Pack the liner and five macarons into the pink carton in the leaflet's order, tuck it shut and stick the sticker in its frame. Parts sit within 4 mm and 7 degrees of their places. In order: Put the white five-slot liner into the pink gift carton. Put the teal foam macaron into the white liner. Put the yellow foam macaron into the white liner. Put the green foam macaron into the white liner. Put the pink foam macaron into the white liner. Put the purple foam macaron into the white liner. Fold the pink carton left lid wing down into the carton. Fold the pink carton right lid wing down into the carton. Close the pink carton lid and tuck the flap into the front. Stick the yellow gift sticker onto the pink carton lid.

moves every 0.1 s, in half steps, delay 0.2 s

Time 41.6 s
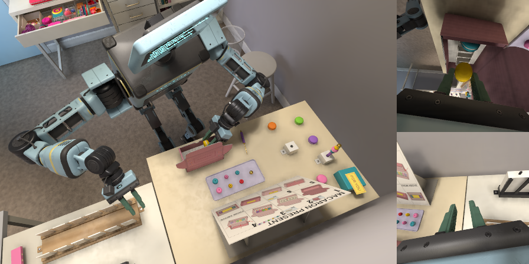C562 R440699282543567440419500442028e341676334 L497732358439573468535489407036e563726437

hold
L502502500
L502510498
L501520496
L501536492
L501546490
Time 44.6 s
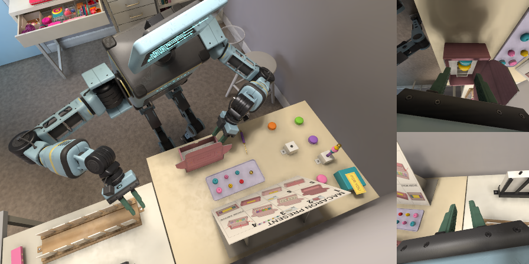C562 R440700282543567440419500442028e341676334 L514733365456585471520478405053e571718444

L587508534496516464500
L587508534496516464500
L587508534496516464500
L587506532496516464500
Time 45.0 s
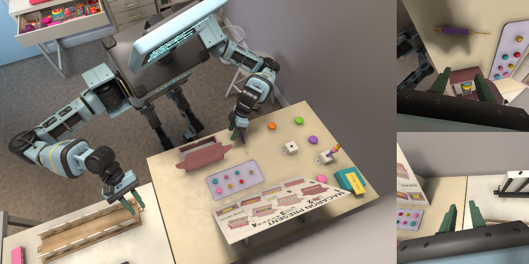C562 R440699282543567440419500442028e341676334 L532735373476593472502472404053e577712454

L587506532496516464500
L587506532496516464500e515468557
L587506532498516464500
L589504531496516464500
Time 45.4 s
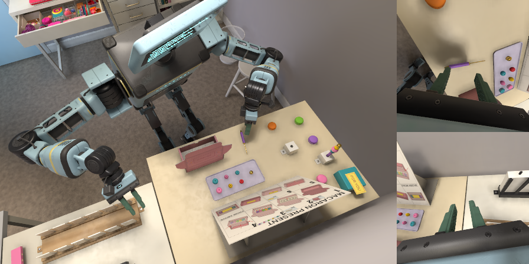C562 R440700282543567440419500442028e341676334 L548736379495596471485471406053e580708462

L589504531496516464500
L589504531496516464500
L589504531496516464500
L587504532496516464500
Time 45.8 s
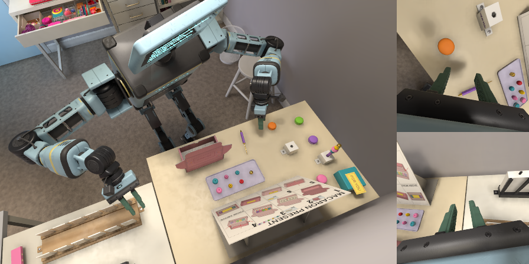C562 R440699282543567440419500442028e341676334 L570737387519593467464476410053e581701479

L587502532496516464500
L589502531496516464500
L588502529494516465500
L584502530494516467500
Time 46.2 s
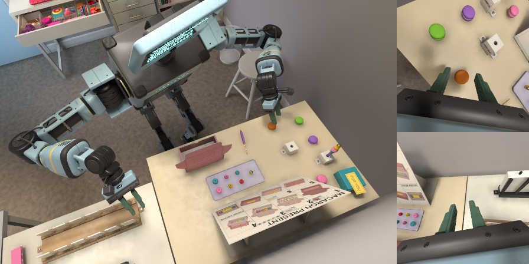C562 R440699282543567440419500442028e341676334 L589738395539584461447485416053e579695493

L578502529496514468500
L559502521497510476500
L536502512498506484500
L519500506499504492500
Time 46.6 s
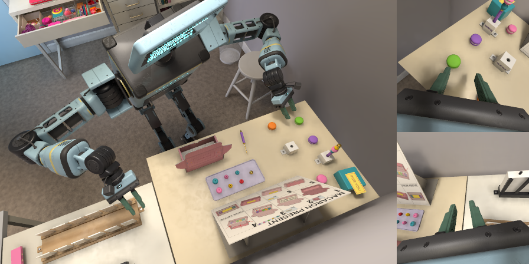C562 R440699282543567440419500442028e341676334 L605738400552572454437496423053e577690502

hold
hold
hold
hold
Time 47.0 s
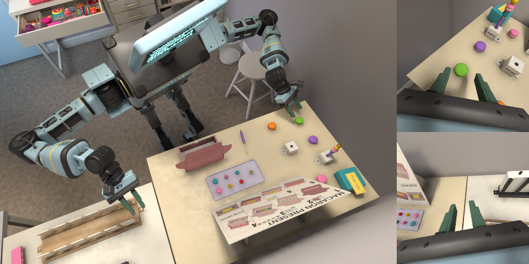C562 R440699282543567440419500442028e341676334 L610739402555568452434500425053e576688504

L502508498
L505518495
L511534491
L514544486
L516546486e505520479
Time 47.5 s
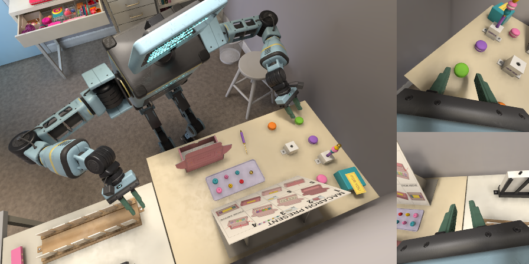C562 R440699282543567440419500442028e341676334 L611742401555568452434500425053e576690503

L514540486500500500494
L511528491
L505520495
hold
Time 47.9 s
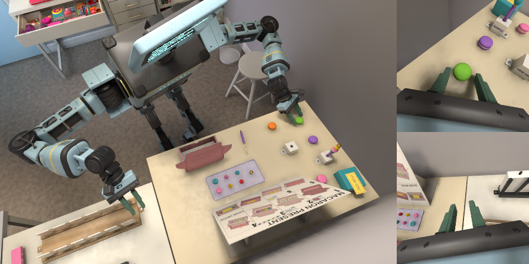C562 R440699282543567440419500442028e341676334 L614750398555568452434500425047e577694500

L500502500
L500500500500500500489
hold
hold
